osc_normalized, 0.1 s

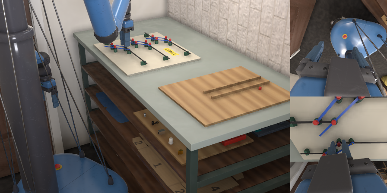R 510 13 829, 0 0 -100, -28 -96 0, 22. L 150 216 597, 0 0 -100, 0 -100 0, 94. Base. Camera -894 -1244 1508, 69 56 -46, 62 -79 -4

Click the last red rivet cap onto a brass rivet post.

[0.000, -0.012, 0.021, 0.000, 0.000, 0.000, 0.52, 0.000, 0.000, 0.000, 0.000, 0.000, 0.000, -1.00, 0.000, 0.000, 0.000]
